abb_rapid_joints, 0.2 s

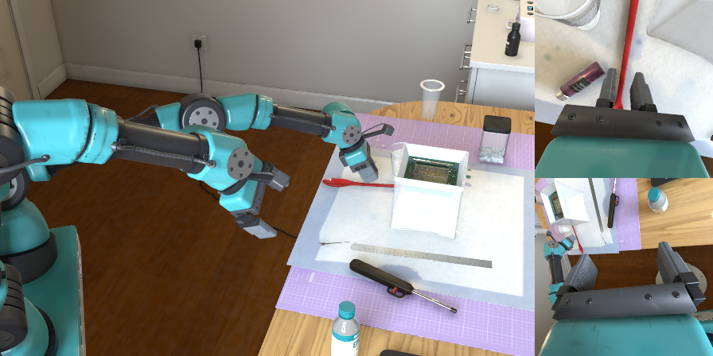R joints -4 8 116 139 -23 66, 542 -206 368, 62 6 -78, -44 -80 -41, 94. L joints 2 77 33 -10 43 -21, 935 272 47, 46 -17 -87, -34 -94 0, 25. Camera 308 -1189 1146, 19 80 -58, 97 -24 -2
T_ROB_R: MoveAbsJ [-4.3,7.7,115.6,138.9,-23.3,65.9], vmax, fine, tool0;
T_ROB_R: g_MoveTo 94.0;
T_ROB_L: MoveAbsJ [2.3,76.8,32.7,-10.4,43.0,-21.2], vmax, fine, tool0;
T_ROB_L: g_MoveTo 25.0;

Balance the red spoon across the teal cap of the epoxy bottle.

T_ROB_R: MoveAbsJ [-4.2,7.7,115.6,139.0,-23.2,65.8], vmax, fine, tool0;
T_ROB_L: MoveAbsJ [2.4,82.0,23.6,-10.0,46.3,-21.7], vmax, fine, tool0;
